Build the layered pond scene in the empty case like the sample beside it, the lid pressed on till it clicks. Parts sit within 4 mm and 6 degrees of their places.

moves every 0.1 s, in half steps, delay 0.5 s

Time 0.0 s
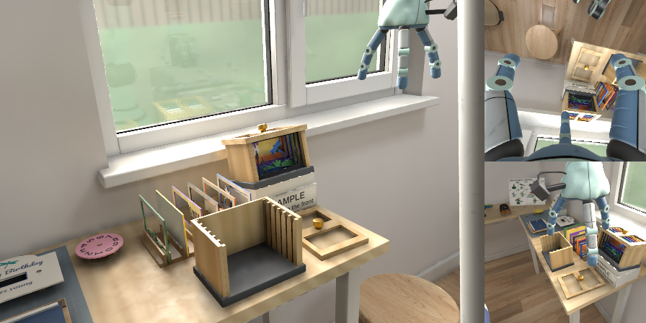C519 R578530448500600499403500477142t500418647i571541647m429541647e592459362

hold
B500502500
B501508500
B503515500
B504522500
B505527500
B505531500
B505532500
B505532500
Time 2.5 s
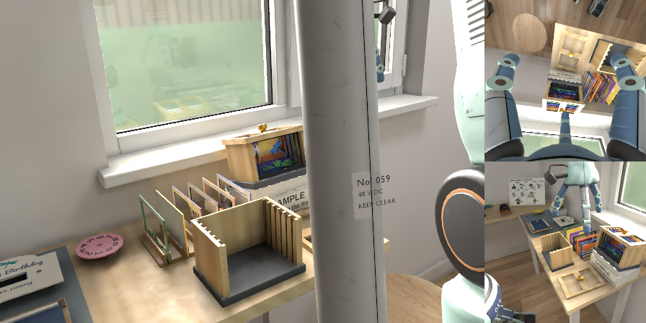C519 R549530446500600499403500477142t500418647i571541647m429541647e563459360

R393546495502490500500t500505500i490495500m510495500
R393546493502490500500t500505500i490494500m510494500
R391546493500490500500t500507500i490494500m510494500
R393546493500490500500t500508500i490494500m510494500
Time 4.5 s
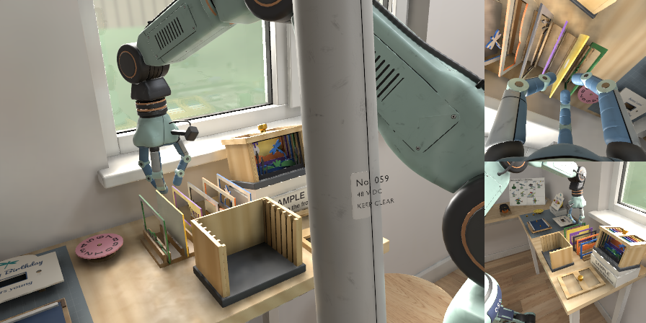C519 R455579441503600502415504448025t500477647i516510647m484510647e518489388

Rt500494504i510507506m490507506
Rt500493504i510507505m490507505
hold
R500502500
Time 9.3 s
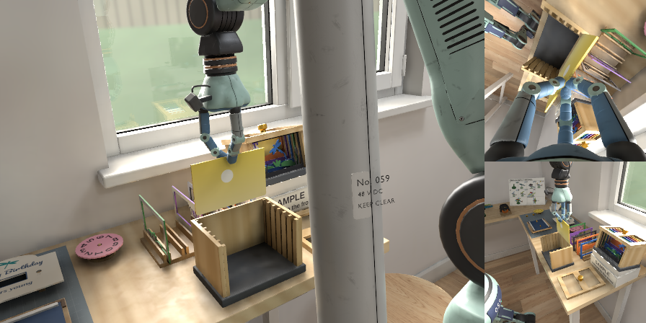C519 R492559423503600496448505585000t500491646i506504646m495504646e548464369

R500506498
R500510498500502500500
R500510498
R500510500
R500512500
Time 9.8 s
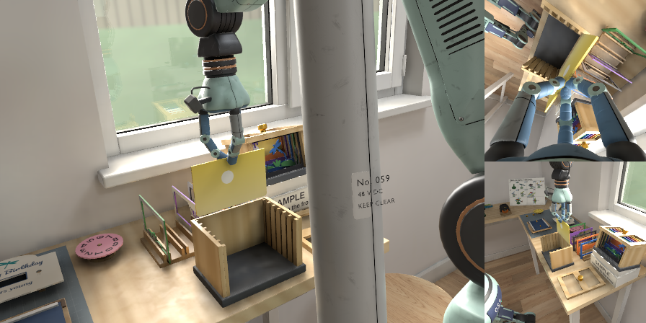C519 R492559423503600496448505586000t500491646i506504646m495504646e547464369

R500510500
hold
hold
R502516500502500500500
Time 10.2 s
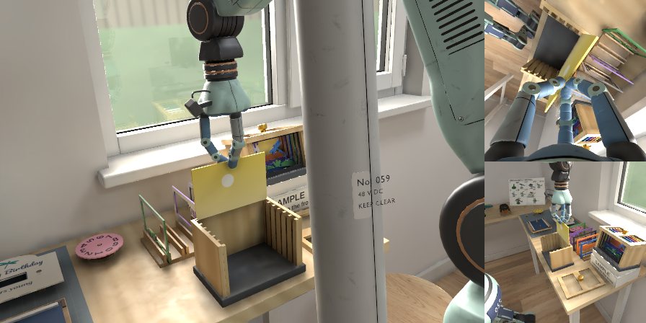C519 R492561423503600496449505586000t500491646i506504646m495504646e547464369

R502534502
R500552502
R500560500
R500560500
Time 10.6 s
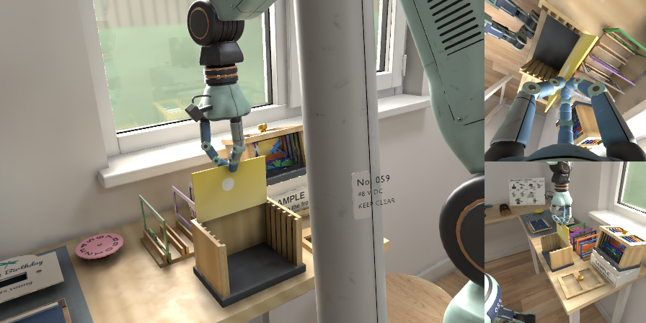C519 R492562423503600496449505586000t500491646i506504646m495504646e547464369

R500552500
R500542500
R500530500t500512494i487492491m513492491
R500516500t500504498i495497497m505497497
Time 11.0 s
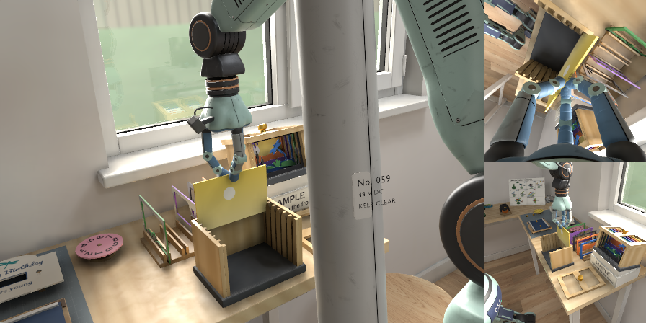C519 R492571423503600497449504586000t500491646i506504646m495504646e544466372

Rt500499500i501500500m499500500
Rt500497500i503501500m497501500
Rt500495500i504502500m496502500
Rt500495499i505502500m494502500
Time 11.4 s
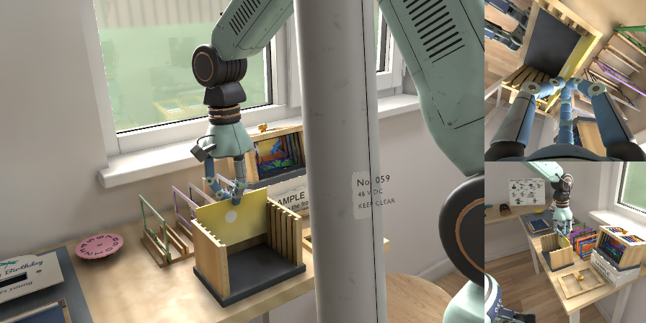C519 R492581423503600497449504586000t500491646i506504646m495504646e541469375

Rm495502500
Rt500499500
Ri502501500
hold
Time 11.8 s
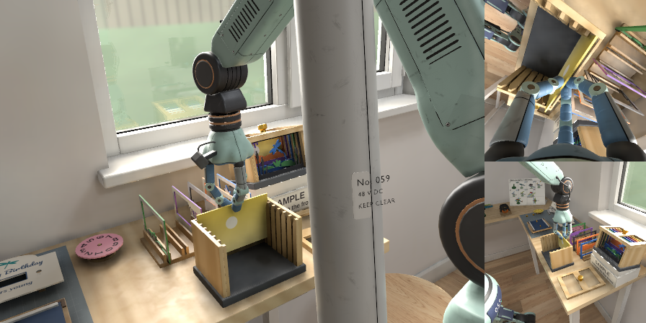C519 R492583423503600497449504586005t500488647i508506646m493506646e541469376

hold
R499482504500494500500t500497500i504502500m496502500
R498466510500486500500
R493474521500472500500
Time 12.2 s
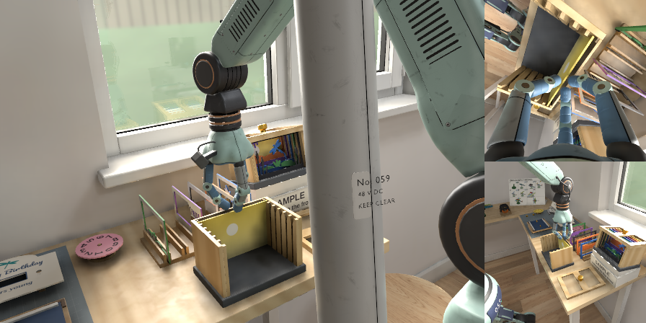C519 R492582423503600497449504586014t500484646i512508646m488508646e541469376

R489490532500456500500
R485500540500446500500
R485502542500442500500
R484500544502440500500
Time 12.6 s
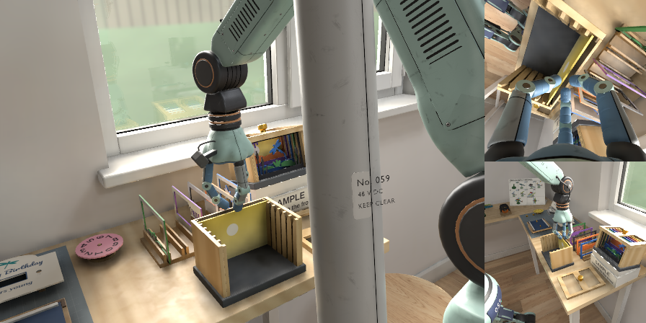C519 R492580424503600497446504584018t500483647i515509646m486509646e542468375

R484498544502440500500
R484500544500438500500
R484500544500438500500
R484500544502440500500
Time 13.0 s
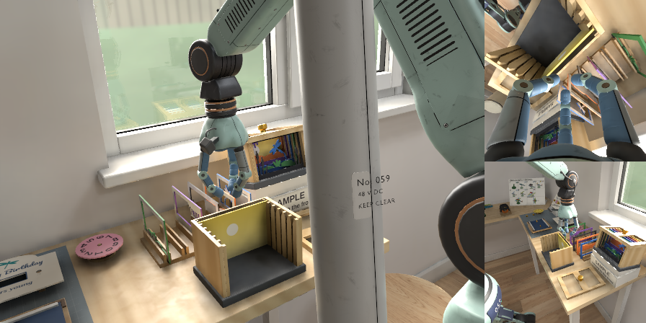C519 R489578431503600497421504562022t500481647i517510646m483510646e539471379

R485500542502440500500
R484500544502440500500
R484500544500442500500
R486500538500446500500
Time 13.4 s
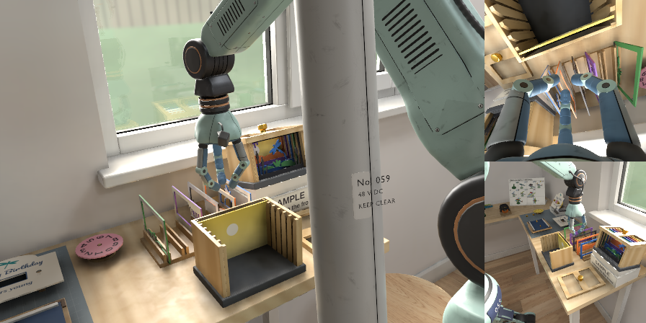C519 R486578441504600499402504520022t500481647i517510646m483510646e535476384

R489502532502454500500
R493512521502470500500
R496522511500484500500
R497518503500494500500
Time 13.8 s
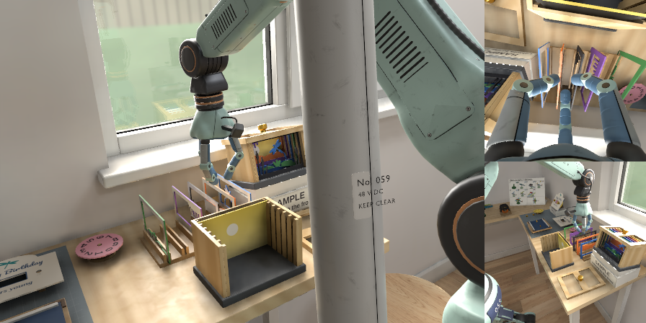C519 R483578450504600501403504475022t500481647i517510646m483510646e532481390

R500512500
hold
R500502500
hold
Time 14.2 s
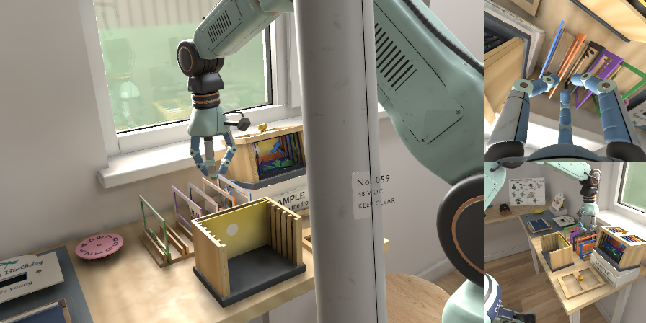C519 R481579456503600502415503448022t500481647i517510646m483510646e530485393

hold
R498514500
R498526500
R500530500
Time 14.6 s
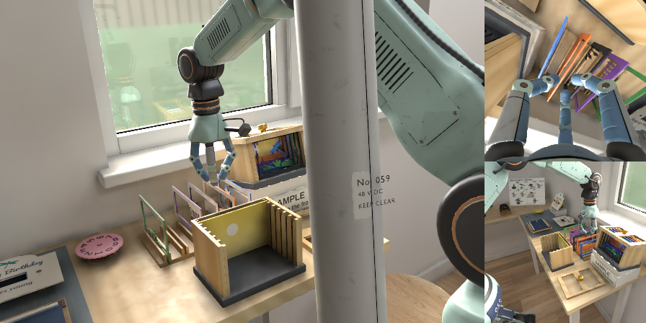C519 R480582457503600502415503447022t500481647i517510646m483510646e530485393

R500524500t500505500i497498500m504497500
R502516500
R504508501t500505500i497498500
Rt500505500i496498500m504498500
Rt500505500i497498500m504498500
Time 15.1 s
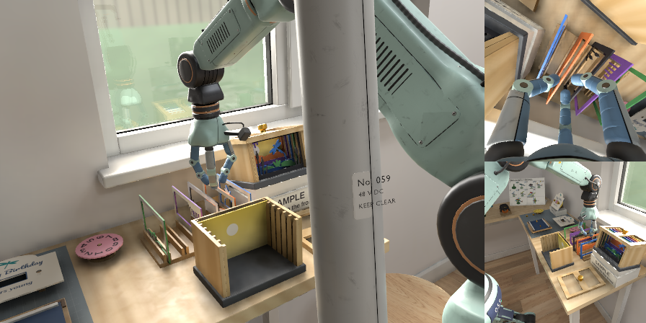C519 R480585457503600502415504447022t500481647i517510646m483510646e529487394

Rt500505500i496498500m504498500
Ri496498500m504497500
Rt500500499i496497500m500500499
Ri496497500m499500499
